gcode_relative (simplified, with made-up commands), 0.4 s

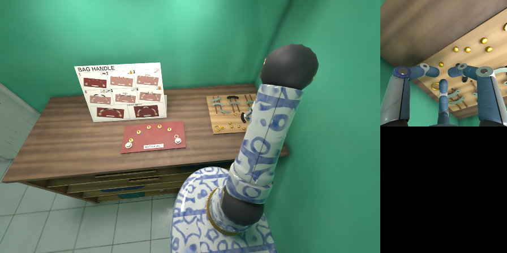R 452 -244 68, 0 -2 -100, 90 43 -1, 20, tips 0 -18 132, 16 9 132, -16 9 132. Base. Head -6 56. Camera 11 144 710, 56 -6 -82, -10 -99 0

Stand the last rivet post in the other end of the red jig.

G91 G1 X-4.1 Y-79.8 Z-5.4 A-0.3 B0.0 C3.0 S19.9
